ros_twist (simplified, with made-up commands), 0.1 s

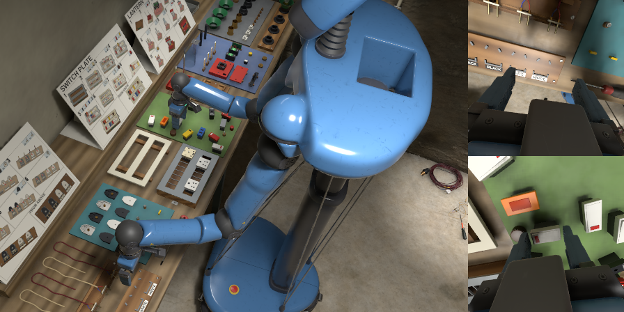R 513 -240 45, 0 0 -100, -10 -99 0, 53. L 405 456 128, 0 0 -100, 0 -100 0, 94. Base. Camera 84 985 1508, 9 -61 -79, -95 -28 11

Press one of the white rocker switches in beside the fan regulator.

right_twist: {linear: {x: 0.000, y: 0.000, z: 0.000}, angular: {x: 0.00, y: 0.00, z: 0.00}}
right_gripper: {position: 0.034}
left_twist: {linear: {x: 0.000, y: 0.000, z: 0.000}, angular: {x: 0.00, y: 0.00, z: 0.00}}
left_gripper: {position: 0.094}
cmd_vel: {linear: {x: 0.000, y: 0.000}, angular: {z: 0.00}}
